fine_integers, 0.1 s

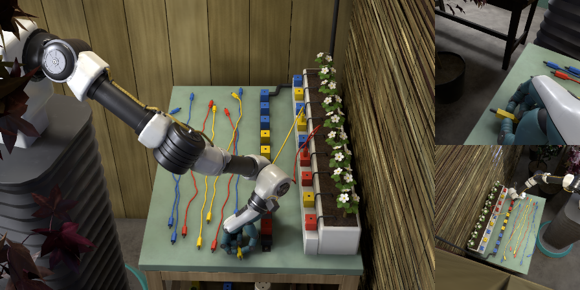R -19 -609 3, -40 -16 -90, -37 93 0, 0, tips 17 35 106, 19 57 107, 7 43 68, -10 41 60, -21 39 54. Base. Camera -962 -912 1242, 71 27 -65, 32 -95 -4
-1875,-60941,304,5128,-26516,1216,10,1700,3513,10573,1870,5723,10733,660,4322,6792,-953,4055,5987,-2106,3948,5436,0,0,0

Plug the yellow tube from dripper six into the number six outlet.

-784,-60604,2734,5117,-26508,1223,0,2000,5013,9673,2169,4223,9733,660,4322,6492,-953,4155,5687,-2086,3961,5306,-18,-5,-2
